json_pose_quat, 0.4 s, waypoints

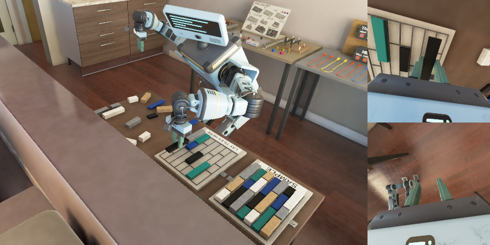R 364 -436 166, 0 1 -100, 0 -100 -1, 41. L 543 461 77, 1 0 -100, 28 -96 1, 28. Base. Camera 996 1269 842, -42 -70 -58, -88 47 6
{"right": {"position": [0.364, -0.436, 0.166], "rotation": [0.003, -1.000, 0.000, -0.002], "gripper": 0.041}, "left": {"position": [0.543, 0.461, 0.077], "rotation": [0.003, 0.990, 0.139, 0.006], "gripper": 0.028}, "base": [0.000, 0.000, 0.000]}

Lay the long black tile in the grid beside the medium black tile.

{"right": {"position": [0.364, -0.437, 0.166], "rotation": [0.001, -1.000, -0.002, -0.001]}, "left": {"position": [0.544, 0.471, 0.061], "rotation": [0.002, 0.990, 0.139, 0.006], "gripper": 0.021}}
